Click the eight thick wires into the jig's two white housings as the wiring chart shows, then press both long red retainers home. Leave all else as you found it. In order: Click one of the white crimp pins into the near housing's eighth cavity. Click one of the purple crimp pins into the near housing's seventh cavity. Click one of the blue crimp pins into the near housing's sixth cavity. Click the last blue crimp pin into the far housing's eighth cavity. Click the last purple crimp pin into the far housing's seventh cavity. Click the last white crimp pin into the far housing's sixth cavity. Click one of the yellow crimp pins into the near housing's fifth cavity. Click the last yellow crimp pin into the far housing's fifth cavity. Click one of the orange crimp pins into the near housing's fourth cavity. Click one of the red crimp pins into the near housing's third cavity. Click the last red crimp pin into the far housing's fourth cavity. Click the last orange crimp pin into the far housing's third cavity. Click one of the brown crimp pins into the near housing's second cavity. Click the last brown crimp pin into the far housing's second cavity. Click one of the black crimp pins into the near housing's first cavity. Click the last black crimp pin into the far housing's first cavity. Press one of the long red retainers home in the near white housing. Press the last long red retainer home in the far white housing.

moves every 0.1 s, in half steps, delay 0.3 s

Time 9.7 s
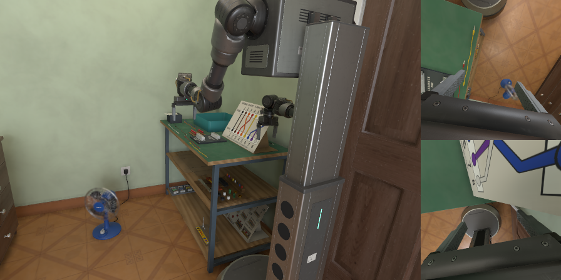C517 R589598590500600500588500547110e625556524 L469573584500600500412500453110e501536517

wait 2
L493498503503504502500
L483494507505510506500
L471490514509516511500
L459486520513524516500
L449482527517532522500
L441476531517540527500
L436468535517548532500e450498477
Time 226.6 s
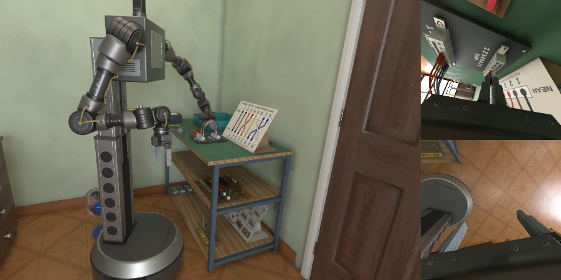C517 R455607500510598480552478418110e377561494 L514607671539573444582500557005e453503722

L501508498
hold
hold
hold
L500504500
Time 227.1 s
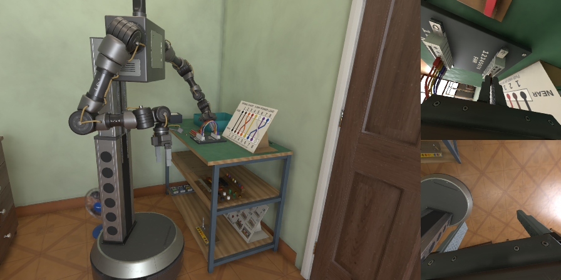C517 R455607500510598480552478418110e377561494 L514609671539573444582500557005e453505721

L500508500
L500512500
L499514502
L496516502
L496518502500500503500
L495522504
L495524504
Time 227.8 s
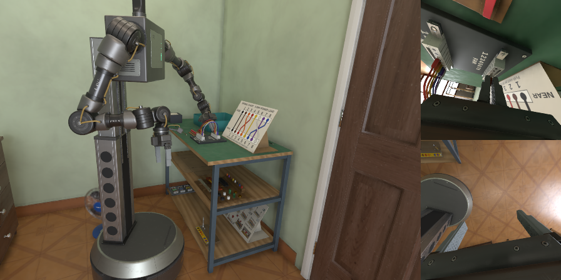C517 R455607500510598480552478418110e377561494 L514610671540572443582499557005e453506721

L500500500502500501500
hold
hold
hold
hold
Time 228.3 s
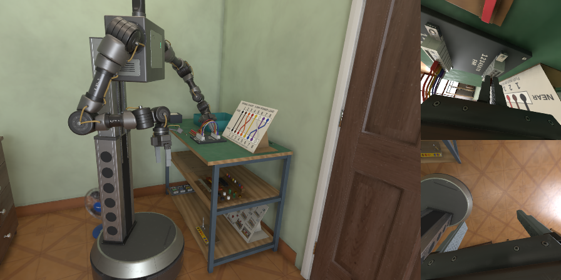C517 R455607500510598480552478418110e377561494 L514610671540572443582499557005e453506721

L501498498500500500500
L500502500500500503500
L498506499
L497512500
L496516502
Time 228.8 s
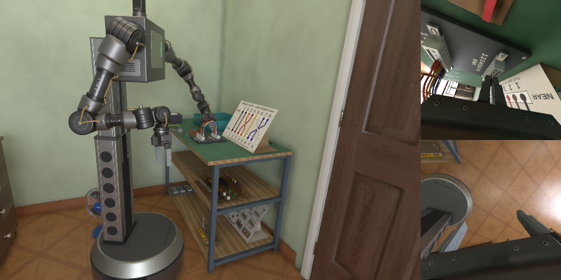C517 R455607500510598480552478418110e377561494 L514610671539573443582500557005e453506721

hold
L495514504
hold
hold
L494514505
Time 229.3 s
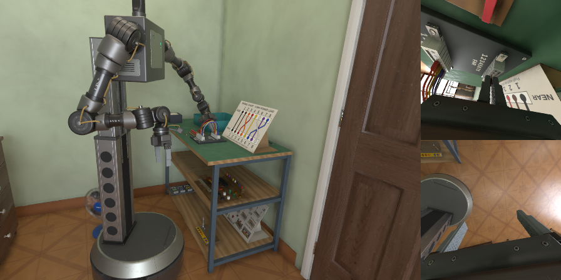C517 R455607500510598480552478418110e377561494 L514611671540572443582500557005e453507720

hold
hold
L498512503
L498510503
L499510502
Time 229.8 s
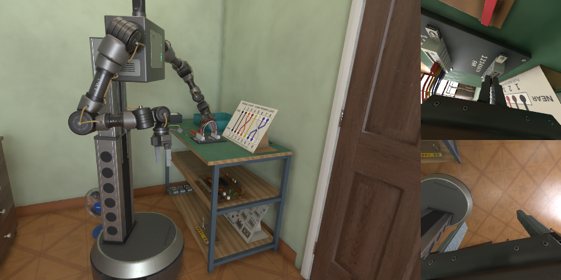C517 R455607500510598480552478418110e377561494 L514612671539572443582500557005e453507720

L498512499
hold
L500514497
hold
L498514496
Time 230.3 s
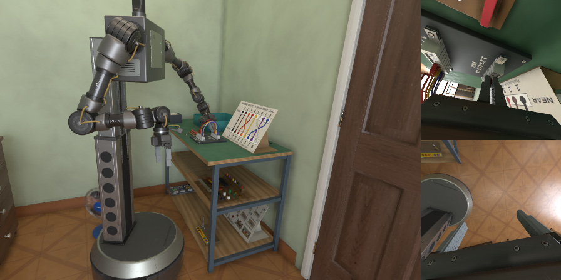C517 R455607500510598480552478418110e377561494 L514612671539572443582500557005e454507720

L500514497
hold
L498514499
hold
L497514500
hold
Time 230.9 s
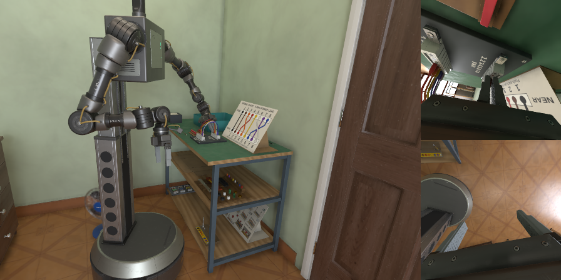C517 R455607500510598480552478418110e377561494 L514612671540572443582500557005e454508720

hold
L498510499
L500504497
hold
L500502497
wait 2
L498504499502502501500
L496506499
L496510499
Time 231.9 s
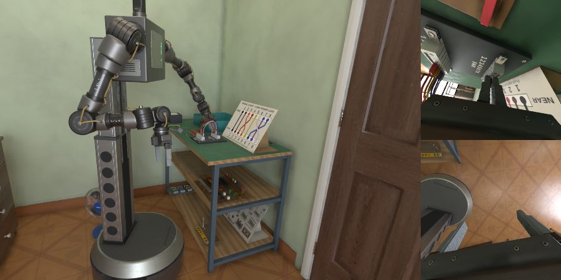C517 R455607500510598480552478418110e377561494 L514612671539573444582500557005e454507720

L494512501
L496514499
L498514499
L497514500
L495514504
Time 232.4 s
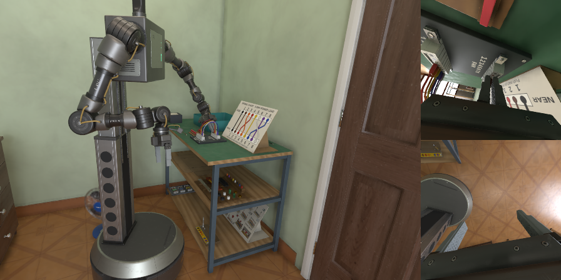C517 R455607500510598480552478418110e377561494 L514612671539572443583499556005e454507720

hold
L496514502
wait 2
L498508499
L500502497502502501510
L500502497500502500509
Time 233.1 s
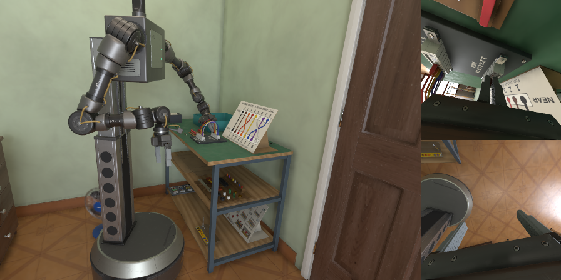C517 R455607500510598480552478418110e377561494 L514612671539572443583499556005e454508720

hold
hold
L496496502
L487480515504504498500
L475468531506512492500
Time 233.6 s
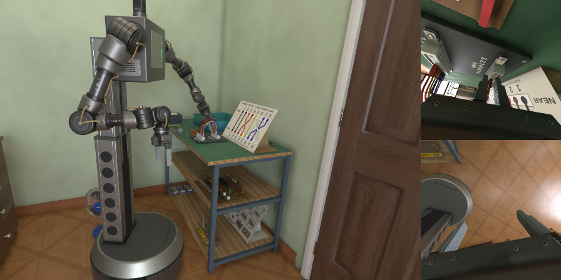C517 R455607500510598480552478418110e377561494 L514612671539572443583499556014e454508720

L459472540517536473500
L446484538530562455503
L444496531537576445500
L448500529537578441500
L447502526536580439500
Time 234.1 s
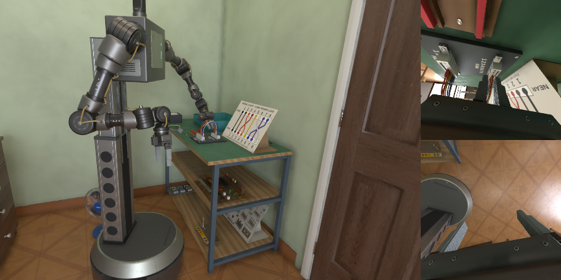C517 R455607500510598480552478418110e377561494 L506607678538572442592479534014e448501724

L445502525536580439500
L445502522537580438500
L446500521537580438500
L444500519536580439500
L442500520534580438503e489488505
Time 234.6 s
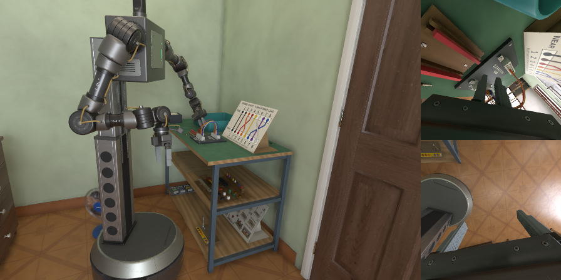C517 R455607500510598480552478418110e377561494 L493607684535572440565435460017e443497726

L441500517532578437500
L440500519534578436500
L436502518532580437500
L436502518531580436500
L436502518530578438500
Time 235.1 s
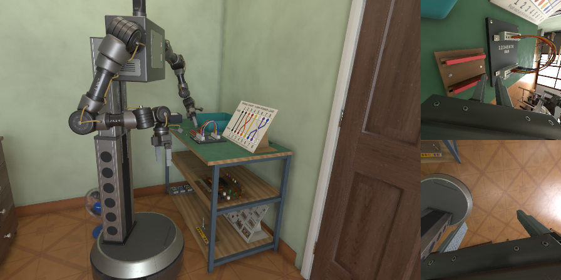C517 R455607500510598480552478418110e377560494 L478607689532572439485440422020e439494728

L436506518530576438500
L444514514525566444503
L455524508520554455500e493524495
L476532500513534472500
L493534493
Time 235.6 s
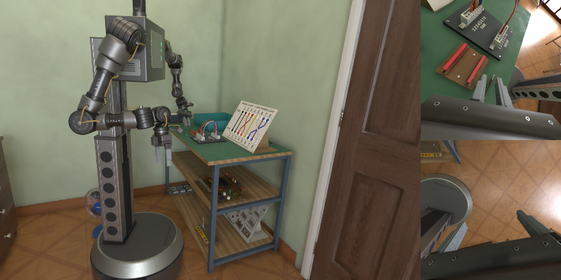C517 R455607500510598480552478418110e377561494 L462609694530571436417487446020e436494728

L503524492
hold
hold
hold
L508514486500500500491
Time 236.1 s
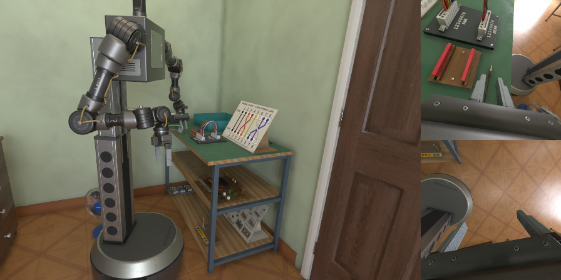C517 R455607500510598480552478418110e377560494 L459615693529571436409500459023e436500726

L514528473500502500500
L516532470
L511524481
L505518486
L503514490
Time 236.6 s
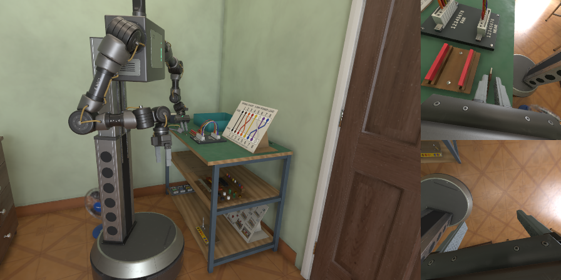C517 R455607500510598480552478418110e377560494 L462619689528571435408500460014e438505725

hold
hold
L501502498500500500486
hold
hold
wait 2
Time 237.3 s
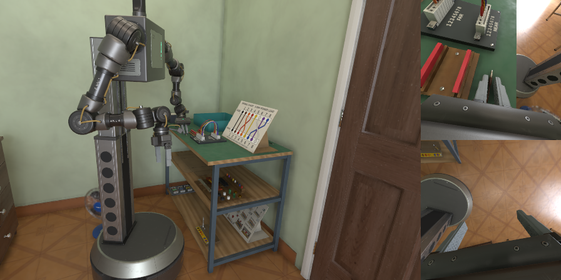C517 R455607500510598480552478418110e377560494 L462622687528571436408500460014e439507724

hold
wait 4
L500488500
L499470502
L495450514493506503500
L489438522487514505500
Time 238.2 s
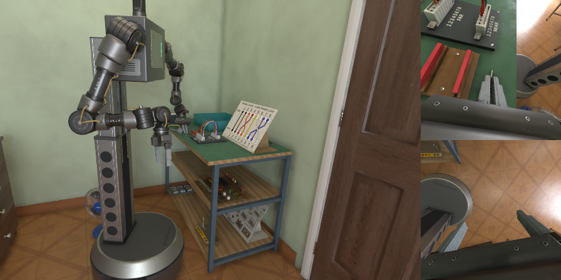C517 R455607500510598480552478418110e377560494 L462622687528571436408500460005e439507724

L487422528483518507500
L487410528483516507500
L488400531483516507500
L488394531484514506500
L489394529482512504500
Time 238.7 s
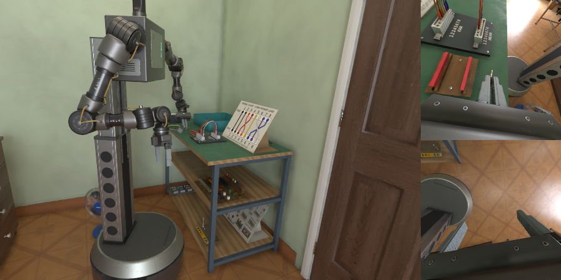C517 R455607500510598480552478418110e377560494 L460607692520566428405494468005e436493728

L490396527483508503500
L497400525486502502500
L503404520492496501500
L510406507498488503500e436446496
L517404497503480507500e420444492
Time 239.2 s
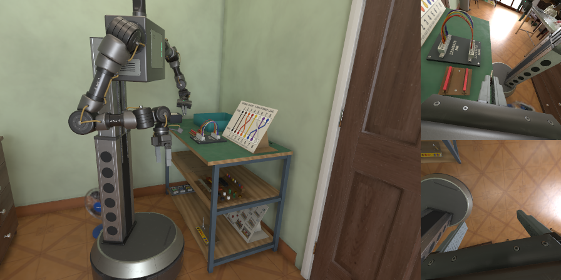C517 R455607500510598480552478418110e377560494 L458581699511557418403487478005e425477731

L523402489507470510500e408440484
L529400484510460514500e400442475
L540398472513450524500
L549398459512444531500
L560404447511436540500
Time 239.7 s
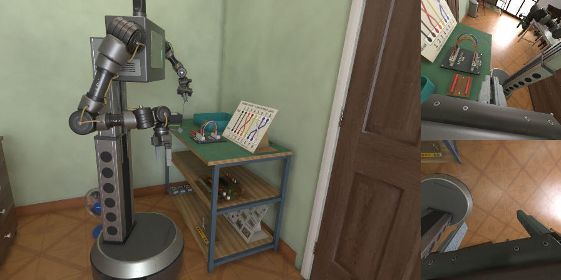C517 R455607500510598480552478418110e377561494 L462557700521559422410482462005e404462728

L568416438506430543500
L576432431498428548500
L581444425490426549500
L585460418482426549500
L590474412476426547500
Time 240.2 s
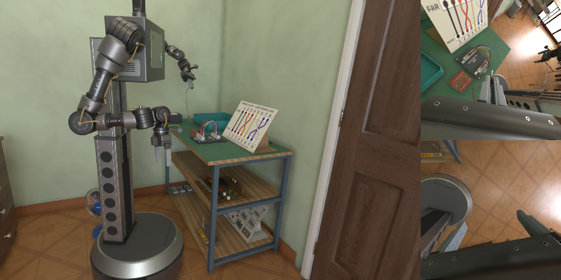C517 R455607500510598480552478418110e377561494 L475534687536575444451465420005e392455724

L593488404469428544500
L592496398465430542500
L590502395462430539500
L587504392462430539500
L579510392463430538500e654574470
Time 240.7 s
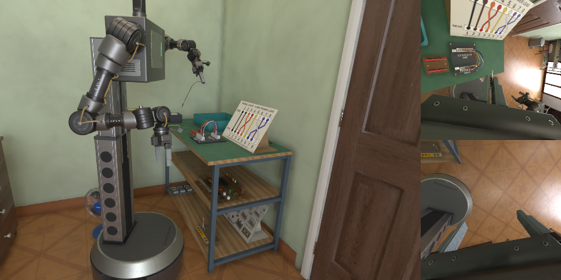C517 R455607500510598480552478418110e377561494 L497526666535580452523443421005e423467731

L573518390465430539500
L559532390470432542500
L544546389475432546500
L534558397480434545500e635538414
L526570405486436544500e621516409
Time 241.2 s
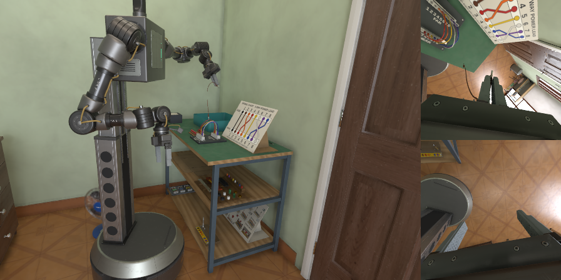C517 R455607500510598480552478418110e377560494 L517529638538578449578444472005e462487722

L517586421492442539500e599510416
L505598435496446537500e581520418
L492608455501456533500e558528429
L480606476506466529500
L472592497507474522500
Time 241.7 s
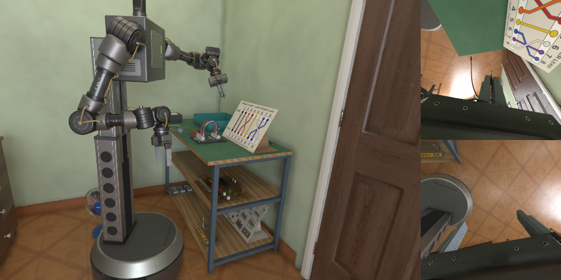C517 R455607500510598480552478418110e377561494 L525547614533585458594476525005e490494700

L465574512507480517500
L462560522508490516500
L460554525510500517500
L460534528511506515500e500494503
L458516531511508515500e505474506
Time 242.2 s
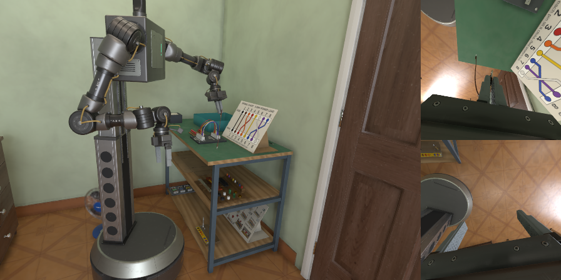C517 R455607500510598480552478418110e377561494 L519570611523593470587493548005e495503692

L462500529e498472516
L468498524
L481498513
L494500505
hold
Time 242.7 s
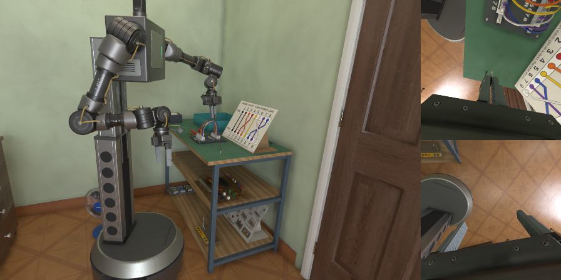C517 R455607500510598480552478418110e377561494 L509576618512597477589499545005e493500694

hold
hold
hold
L478502521498498499500
L454508541495496497500
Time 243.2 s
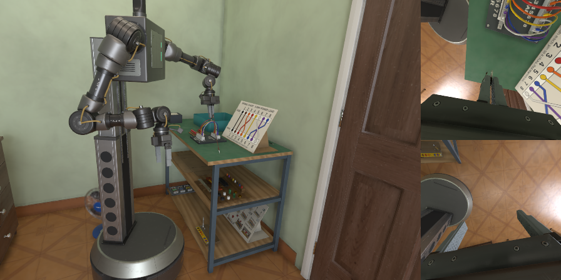C517 R455607500510598480552478418110e377561494 L508576620512597477589500545005e493500695

L428522557489492492500
L417534558484488488500
L418546550482486484500
L429552538480484483500
L441554539477482484500
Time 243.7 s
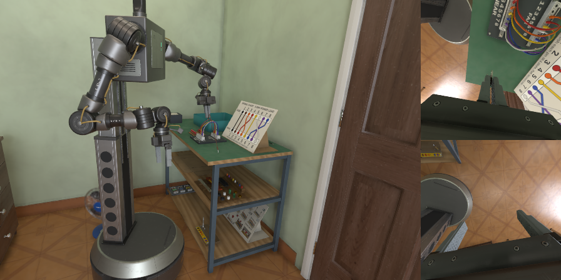C517 R455607500510598480552478418110e377561494 L498579628517595473587499548005e476503709

L455548556476482483500
L464542578475482480500
L474540595473482479500
L486540603473482479500
L517540590480486483500
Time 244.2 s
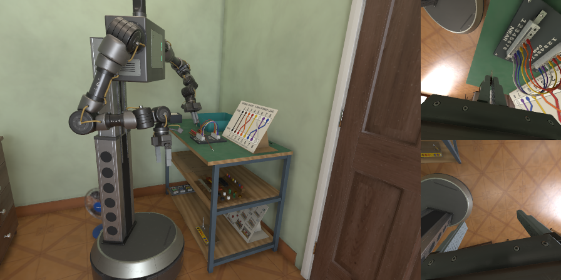C517 R455607500510598480552478418110e377561494 L482591640533586460579498561005e441502725

L545538569488492489500
L550538540
L535534520
L515522506
L503508502
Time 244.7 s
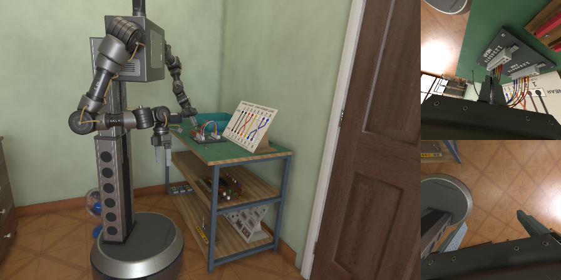C517 R455607500510598480552478418110e377561494 L485601661548573451572500570005e435500727

hold
hold
hold
L500504500
L499508502499500502500
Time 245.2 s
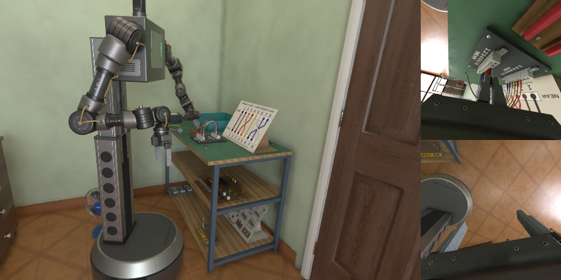C517 R455607500510598480552478418110e377561494 L488605662548573451572500570005e436502726

L497510500
L498510499
L500510500
L500510500
L500510500
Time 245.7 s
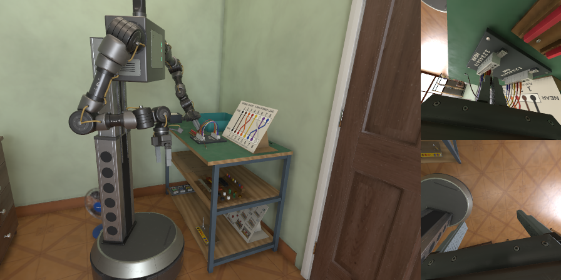C517 R455607500510598480552478418110e377561494 L488606662548573451572500570005e436503726

L501508498e510506497
L501504498
hold
hold
hold
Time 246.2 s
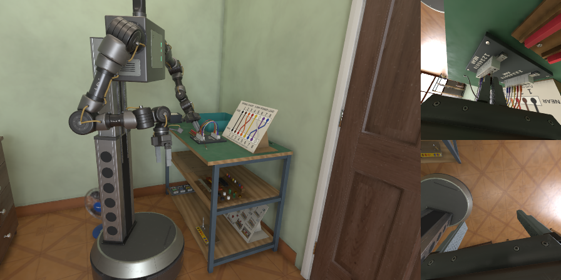C517 R455607500510598480552478418110e377561494 L488609662548573451572500570005e437505725

L500504500
L500506500
L500510500
L500514500
L499516502
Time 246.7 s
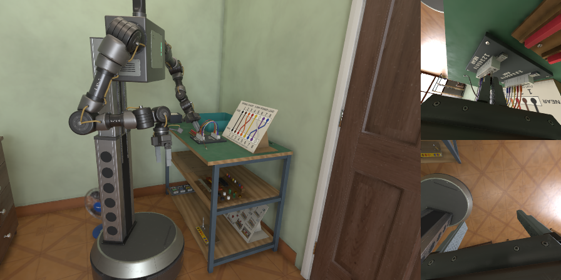C517 R455607500510598480552478418110e377561494 L488609662548573451572500570005e437505725

L498514503
L495518504
L495522504
L497522505
L498518503
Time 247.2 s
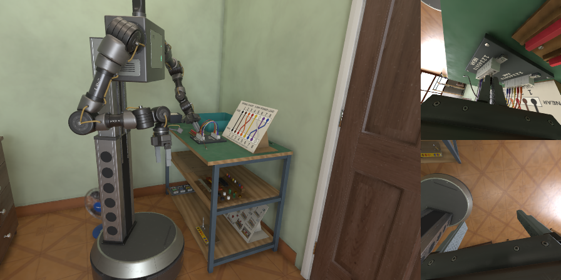C517 R455607500510598480552478418110e377561494 L488610662549571450572500570005e437506725

hold
hold
hold
L499506502500500503500
L500502500499500502510
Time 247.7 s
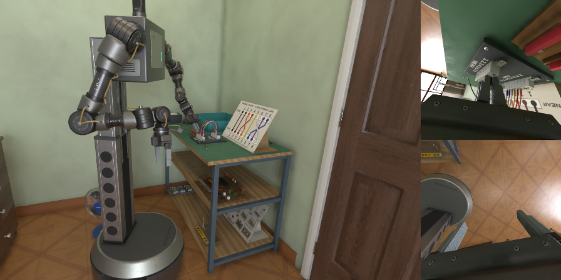C517 R455607500510598480552478418110e377561494 L488612662549572450572500570005e437507724

L500500500500500500509
L500500500502500501500
hold
L499494502
L488476514
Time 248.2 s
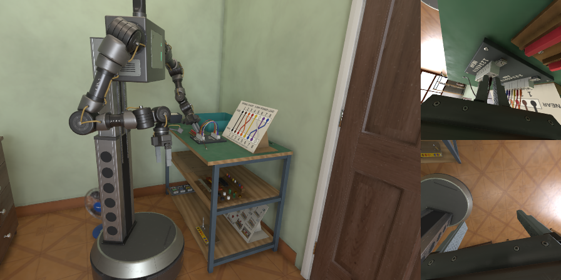C517 R455607500510598480552478418110e377561494 L487612662548571450572501570014e437507724

L475450524501502498500
L475414524506510495500
L484390508515522489500
L506406482532548476500
L521438456547574465500
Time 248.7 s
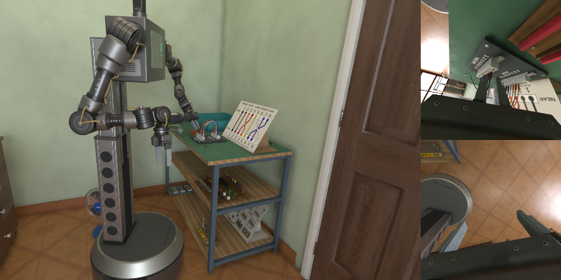C517 R455607500510598480552478418110e377561494 L484602666548572450573499568014e434497728

L532464442556588459500
L536472439555592458503
L532480437551594460500
L529484435551594460500
L528488429548596460500
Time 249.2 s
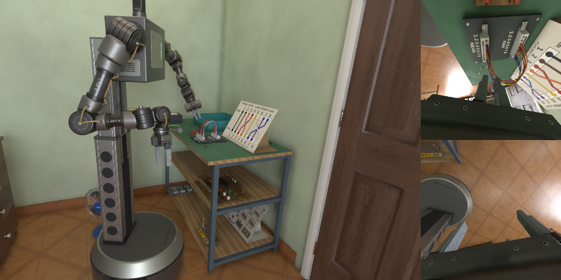C517 R455607500510598480552478418110e377561494 L488586656540578452590458507014e435489729

L529492428545598461500e574548472
L527498428541600463500
L523504430540600465500
L519518435537602465503
L516532440536602464500
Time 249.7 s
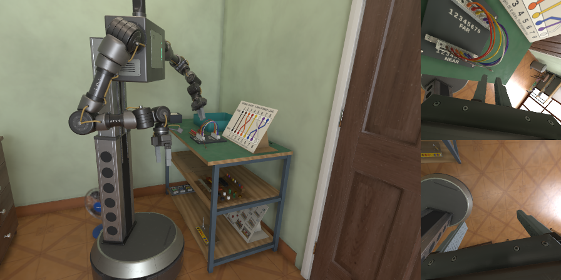C517 R455607500510598480552478418110e377561494 L496584639529585456541447425017e451501723

L511544447533604467500
L507550449530606468500
L508554451528606468500e562536441
L505558455524606470500
L505560459520594475500
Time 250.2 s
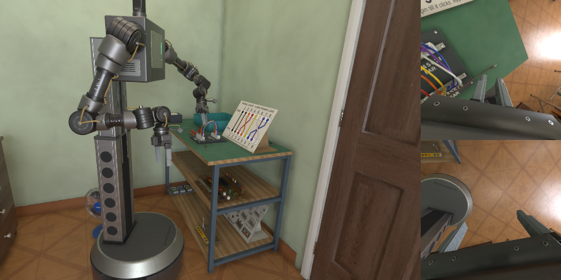C517 R455607500510598480552478418110e377561494 L499592624518590461450474417020e469514709

L503562465515578479500
L500556476509548487500
L501546488
L500528497
hold
